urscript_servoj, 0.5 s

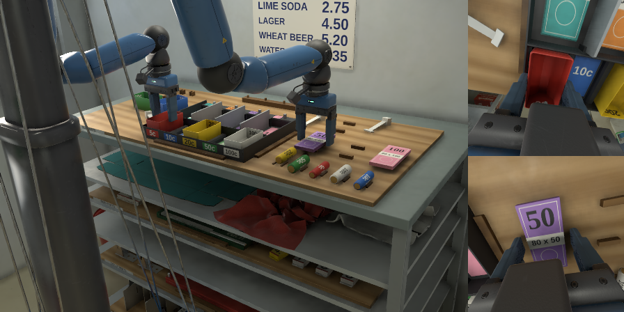R joints 10 10 82 0 -93 -10, 493 -291 37, -1 0 -100, 0 -100 0, 76. L joints -15 -11 112 0 -101 15, 358 140 72, 0 0 -100, 0 -100 0, 57. Torso joints 828. Base. Camera -600 -883 514, 72 58 -39, 61 -79 -5
servoj([0.1794, 0.1813, 1.4378, -0.0026, -1.6246, -0.1754]) # right
rq_move(49) # right
servoj([-0.2663, -0.1847, 1.9556, 0.0005, -1.7703, 0.2683]) # left
rq_move(100) # left
set_torso([0.828])
set_base([0.000, 0.000, 0.0000])

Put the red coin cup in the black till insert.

servoj([0.1792, 0.1823, 1.4358, -0.0026, -1.6239, -0.1752]) # right
rq_move(158) # right
servoj([-0.2655, -0.1831, 1.9345, 0.0007, -1.7504, 0.2676]) # left
rq_move(73) # left
set_base([0.000, 0.000, 0.0003])
